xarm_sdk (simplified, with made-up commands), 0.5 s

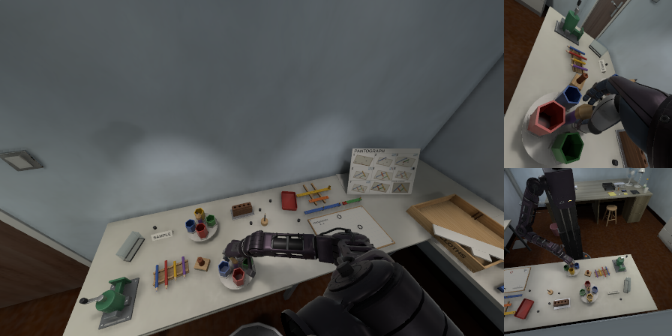R 380 -113 142, 0 -1 -100, 72 70 0, 35, tips 13 15 104, 20 63 105, 5 63 105, -8 34 52, -19 34 47. Base. Head -31 42. Camera 122 -46 874, 64 -38 -67, -51 -86 0
arm.set_servo_cartesian([379.7, -113.1, 141.6, -179.8, 0.2, 134.2])
arm.set_gripper_position(370)
arm.move_thumb(12.7, 15.3, 104.4)
arm.move_index(20.3, 63.0, 105.0)
arm.move_middle(5.1, 62.9, 105.0)
arm.move_ring(-8.2, 33.9, 52.5)
arm.move_little(-18.6, 33.6, 47.4)
base.move(0.0, 0.0, 0.0)
head.move(-30.5, 42.1)

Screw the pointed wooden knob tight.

arm.set_servo_cartesian([379.9, -116.8, 141.0, -179.8, -0.2, 182.6])
arm.set_gripper_position(368)
arm.move_thumb(12.5, 15.6, 104.4)
arm.move_index(20.4, 62.2, 105.0)
arm.move_middle(5.1, 62.5, 105.0)
arm.move_ring(-8.2, 33.8, 55.2)
arm.move_little(-17.7, 32.5, 50.2)
base.move(-0.1, -0.1, 0.0)
